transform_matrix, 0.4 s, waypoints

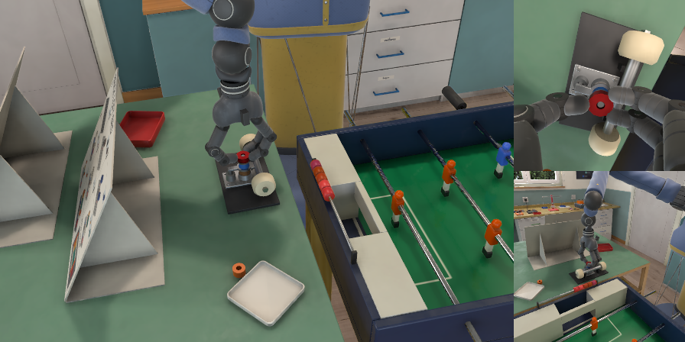R 749 -182 828, 1 0 -100, -44 90 0, 21, tips 0 -24 158, 15 20 160, -15 20 160. Base. Camera 1699 -80 1576, -77 -6 -64, -2 100 -6
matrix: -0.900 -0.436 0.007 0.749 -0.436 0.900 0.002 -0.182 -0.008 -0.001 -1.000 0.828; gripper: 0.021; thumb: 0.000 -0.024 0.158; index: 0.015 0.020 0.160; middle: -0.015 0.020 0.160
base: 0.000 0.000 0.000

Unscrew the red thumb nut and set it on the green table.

matrix: -0.331 -0.944 0.003 0.749 -0.944 0.331 0.001 -0.183 -0.002 -0.003 -1.000 0.828; gripper: 0.007; thumb: 0.000 -0.017 0.155; index: 0.015 0.014 0.158; middle: -0.015 0.015 0.158
